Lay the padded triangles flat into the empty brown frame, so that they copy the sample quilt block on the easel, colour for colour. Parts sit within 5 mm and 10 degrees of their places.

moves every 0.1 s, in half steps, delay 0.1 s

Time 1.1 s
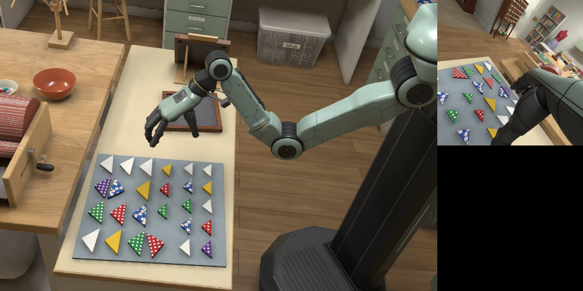C543 R493734506500600500407500462115t519487648i527625649m505626650r484626645e581736515

hold
Rm500498500
Ri497500500m500477498r500488501
Ri495500500m501448482r500451492
Ri493500499m502436455r502430465
Rm502454450r503441438
Rm502481465r503473446
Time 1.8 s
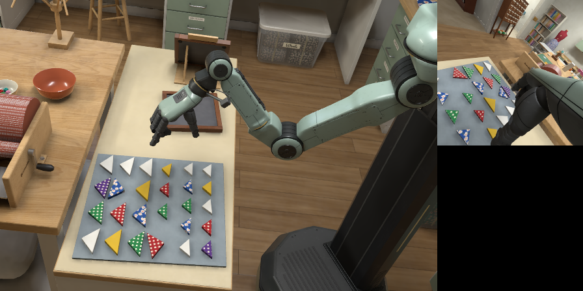C543 R493734506500600500407500462083t519487647i520622650m507557608r486553610e581736515

Rr501495471
Rm500499493r500500491
Rm500500494
R500494500m500500496r500500499
R500482500e500482500
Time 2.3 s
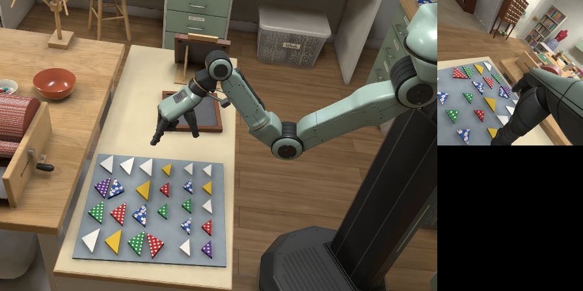C543 R493734506500600500407500462081t520487647i520621650m508553590r487548580e581735515

R500466500e502466500
R500454500e500456500
R502448500e496454500
R500452500e496456500
R500460500e500460500
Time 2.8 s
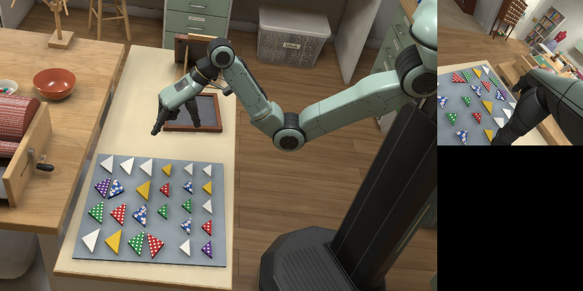C543 R493722506500600500407500462081t520487647i520621650m508553590r486548580e580724515

R500460500e500460500
R500464500e502462500
R500476500e506470499
hold
hold
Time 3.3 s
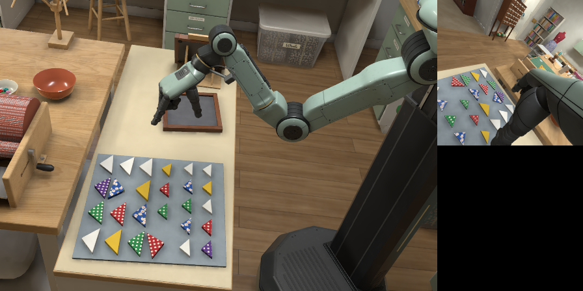C543 R493714506500600500407500462081t520487647i520621650m508553590r487548580e581716515

hold
hold
hold
R498500502500502498500t500503501i500498500
R495504507497504494500t500506501i500495500
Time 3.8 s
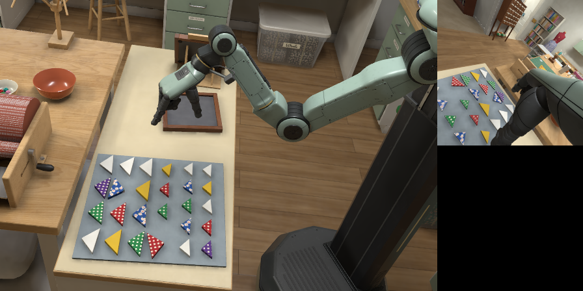C543 R493715506501600500407500463079t520487648i520619650m508553590r487548580e581716515

R486512520494508487500t500509501i500493500
R478516533493514479500t500510500i500495498
R473518543491520471500t500510500
R474522551488524465500t500510500i500496499
R480520553490526465500t500510500i500493500
